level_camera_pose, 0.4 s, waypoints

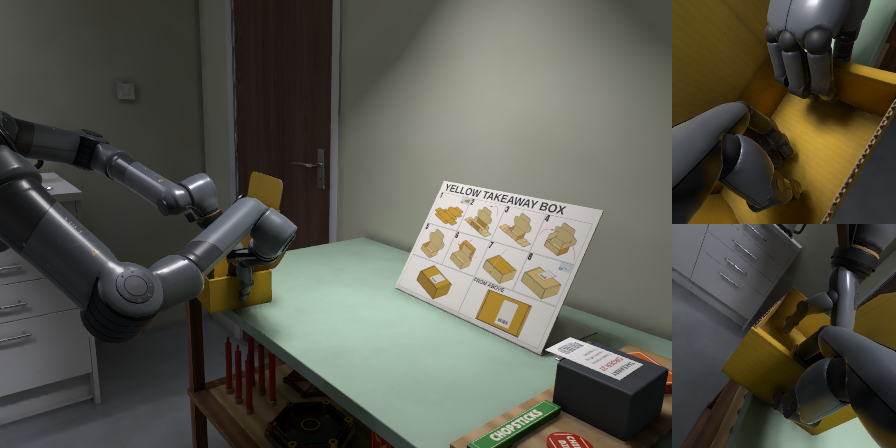R -206 426 1091, -11 98 14, -53 -18 83, 5, tips 17 40 122, 25 62 124, 6 61 124, -14 62 120. L -273 427 1189, -27 96 -5, -95 -28 -13, 26, tips 17 -26 124, 25 -68 125, 6 -69 125, -15 -69 121. Base. Camera 1261, 0 23 97, 100 -2 0
R448607523489598514447482583005t500500500i500500500m500500500r500500500 L432607547473596495405472487026t500500500i500500500m500500500r500500500 B500500500

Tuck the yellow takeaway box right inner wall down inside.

R448606522489598514447482583000t501510496i500497499m500495498r500498500
